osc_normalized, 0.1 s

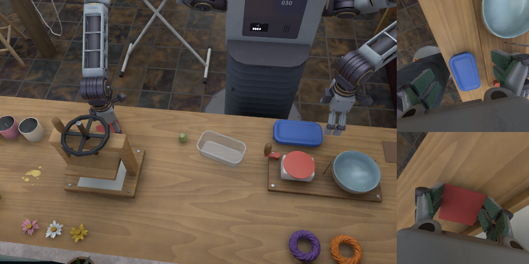R 519 -546 873, -1 0 -100, 86 51 -1, 85. L 474 198 987, 0 0 -100, 100 0 0, 112. Camera 1151 -115 1913, -53 -10 -84, -13 99 -3

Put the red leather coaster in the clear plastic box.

[0.002, 0.003, 0.124, 0.005, -0.004, -0.014, -0.33, 0.000, 0.000, 0.000, 0.000, 0.000, 0.000, -1.00]
